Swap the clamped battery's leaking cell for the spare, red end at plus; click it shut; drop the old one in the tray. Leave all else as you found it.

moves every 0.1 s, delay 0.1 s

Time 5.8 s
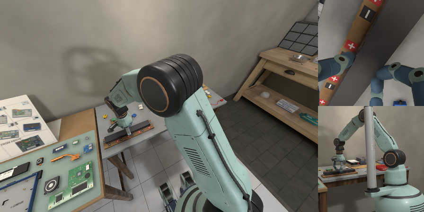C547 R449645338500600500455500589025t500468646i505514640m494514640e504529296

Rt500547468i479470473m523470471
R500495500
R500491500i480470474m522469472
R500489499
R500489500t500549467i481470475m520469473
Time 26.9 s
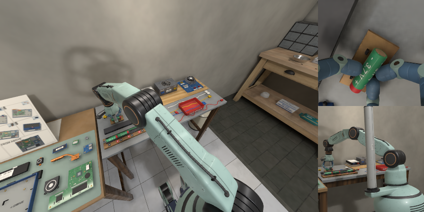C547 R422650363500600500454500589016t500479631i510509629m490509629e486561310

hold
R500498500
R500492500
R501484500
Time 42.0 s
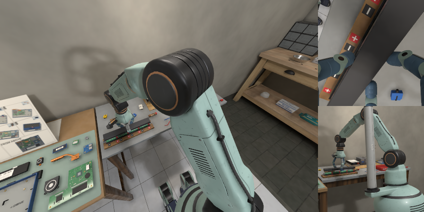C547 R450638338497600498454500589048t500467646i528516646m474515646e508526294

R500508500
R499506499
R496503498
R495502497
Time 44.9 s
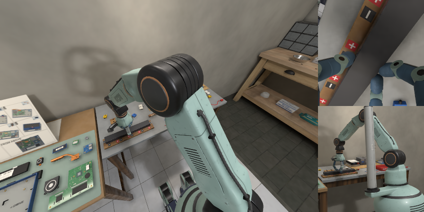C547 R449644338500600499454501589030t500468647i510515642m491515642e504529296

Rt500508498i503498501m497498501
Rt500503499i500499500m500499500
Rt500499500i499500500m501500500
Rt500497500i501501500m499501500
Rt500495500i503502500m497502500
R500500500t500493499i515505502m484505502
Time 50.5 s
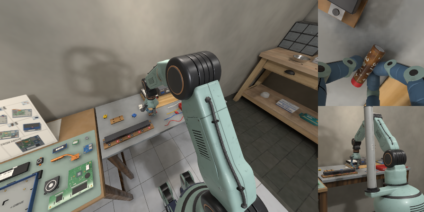C547 R485645373500600500455500589012t500479647i506508643m493508643e519533311

R509471503
R519476505
R533485508
R544495511499500499500
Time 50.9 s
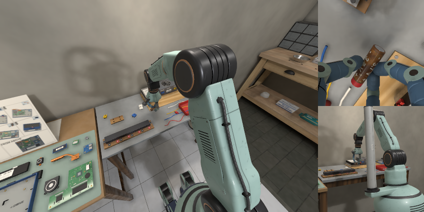C547 R491633375500600500455500589012t500479647i506508643m493508643e522528307

R549500513
R551501514
R552500514
R551500513
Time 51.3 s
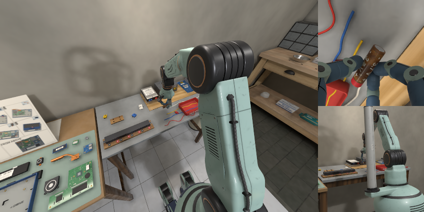C547 R513633381500600499455501589012t500479647i506508643m493508643e530526308

R551500513
R551500514
R552500514
R551501513
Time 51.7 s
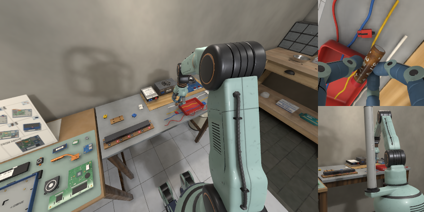C547 R535633387500600499455500589012t500479647i506508643m493508643e538527311

R547501513
R541500511
R532500508
R522500506i494492495
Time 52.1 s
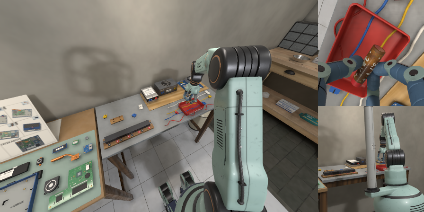C547 R555633393500600500455500589012t500479647i506508643m493508643e546531315

R510500503
hold
hold
hold
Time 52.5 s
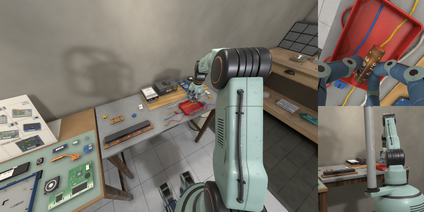C547 R559633394500600500455500589012t500479647i506508643m493508642e549532317

hold
R499506500
R499514500
R499520500
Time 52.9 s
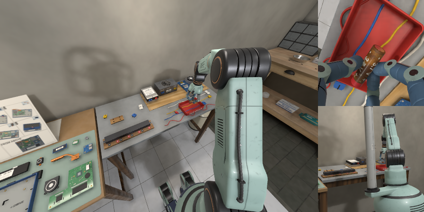C547 R559635394501600500455501589012t500479647i506508643m493508642e549532317

R499523500
R499523499
R499520500
R500516500
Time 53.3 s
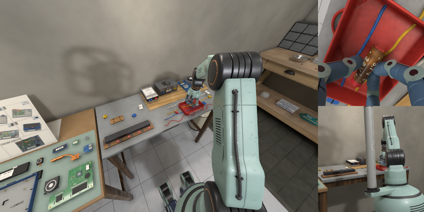C547 R558645394501600500455501589012t500479647i506508643m493508642e549536320

R500512500
R500505500
hold
R500500500
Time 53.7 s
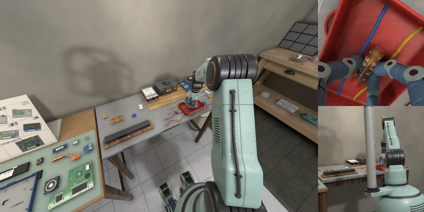C547 R558649394501600500455501589012t500479647i506508643m493508642e549538322

hold
Rt500511496i496494497m505494497
Rt500504499i499498499m502498499
Rt500499500i501501500m499501500
Rt500497500i503501500m497501500
Rt500495499i504502500m495502500
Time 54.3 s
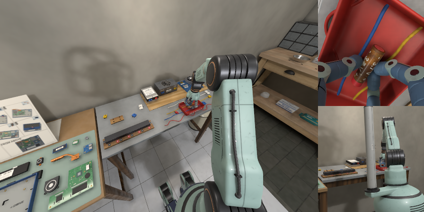C547 R558649394501600500455501589015t500478647i507509643m492509643e549538322

Rt500494499i512504502m489504502
Rt500497500i512503503m489503503
Rt500501500m491502503
Rt500502500i505501502
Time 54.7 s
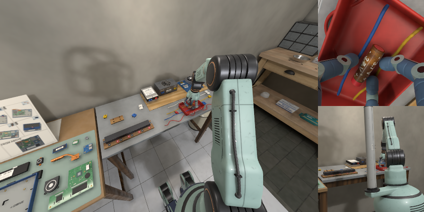C547 R558649394501600500455501589032t500472646i518512645m482512645e549538322

Rm497501501
hold
Ri502500500
hold
R500499500t500496500i506503500m496502500
R500493500i504502500
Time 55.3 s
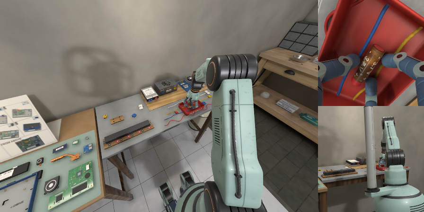C547 R558649394501600500455501589036t500474646i522513646m478513646e549538322

R500485500
R500476500
R500470500t500494500i505503500m494503500
R500466499t500492500i507504500m493504500
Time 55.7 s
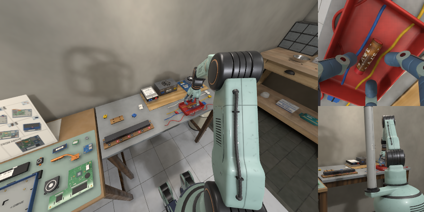C547 R558641394501600500455500589044t500470646i526515646m474515646e549535320

R500462497t500495500i505503500m495503500
R499459489t500492500i508505500m492504500
R499460479
R499465473
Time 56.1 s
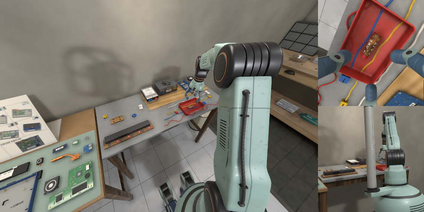C547 R558624390501600500455500589063t500460646i534520646m466520646e548528312

R499471472
R499479478
R499486486
R499493494
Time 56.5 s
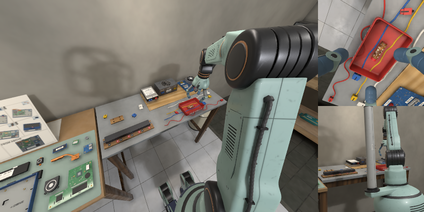C547 R558612380501600500455500589070t500458646i537521646m463521646e547519300

hold
R500500500
hold
hold
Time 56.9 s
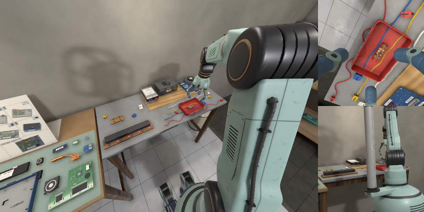C547 R558611379501600500455500589070t500458646i537521646m463521646e546517298

hold
hold
hold
hold
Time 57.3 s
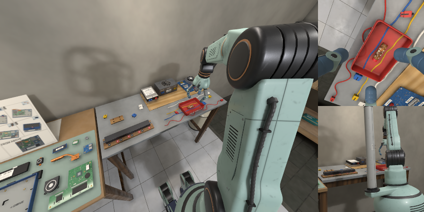C547 R558611379501600500455500589070t500458646i537521646m463521646e546518298

hold
hold
hold
hold
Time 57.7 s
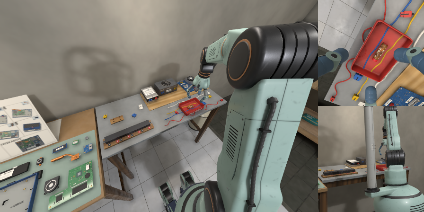C547 R558611379501600500455500589070t500458646i537521646m463521646e546518298

done
